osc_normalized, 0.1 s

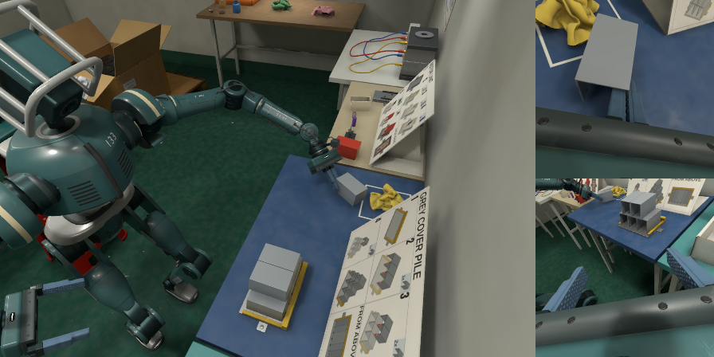R 328 -252 201, 49 80 -35, 86 -52 1, 110. L 609 483 39, 71 -33 -62, -43 -90 -1, 2. Base. Camera 823 -278 826, -39 60 -70, 86 52 -4

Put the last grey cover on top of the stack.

[0.000, 0.000, 0.000, 0.000, 0.000, 0.000, -1.00, -0.008, -0.042, 0.045, 0.003, 0.001, 0.015, 1.00, 0.000, 0.000, 0.000]
